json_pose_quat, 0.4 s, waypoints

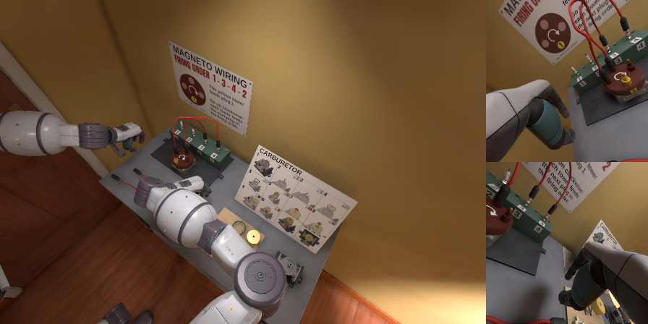R 662 118 95, 16 -26 -95, 97 -16 21, 14, tips 21 34 154, 23 83 155, 9 54 93. L 616 505 138, 5 18 -98, -94 -32 -10, 14, tips 21 -34 153, 23 -83 155, 9 -54 93. Base. Camera 454 -230 953, 45 34 -83, 68 -73 8
{"right": {"position": [0.662, 0.118, 0.095], "rotation": [0.155, 0.760, 0.631, -0.021], "gripper": 0.014, "thumb": [0.021, 0.034, 0.154], "index": [0.023, 0.083, 0.155], "middle": [0.009, 0.054, 0.093]}, "left": {"position": [0.616, 0.505, 0.138], "rotation": [0.087, -0.811, 0.578, 0.033], "gripper": 0.014, "thumb": [0.021, -0.034, 0.153], "index": [0.023, -0.083, 0.155], "middle": [0.009, -0.054, 0.093]}, "base": [0.000, 0.000, 0.000]}

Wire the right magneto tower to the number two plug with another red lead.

{"right": {"position": [0.625, 0.084, 0.099], "rotation": [0.253, 0.645, 0.699, -0.174], "index": [0.022, 0.083, 0.155], "middle": [0.009, 0.054, 0.092]}, "left": {"position": [0.570, 0.478, 0.112], "rotation": [0.210, -0.745, 0.599, 0.207]}}
